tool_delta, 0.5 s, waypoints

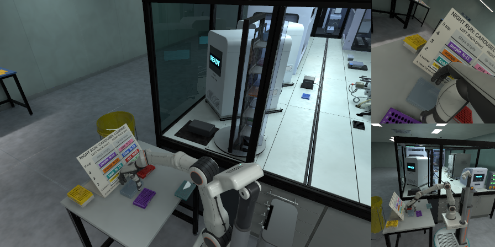R -348 1048 960, 0 100 0, -89 0 46, 99, tips 22 6 177, 34 126 178, 9 126 178, -14 57 94, -30 55 84. Base. Camera 1094, 0 53 85, 100 1 0

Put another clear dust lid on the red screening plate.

R500499506500499500498t500503500i500497500m500497500r500500500l500501500 B500500500
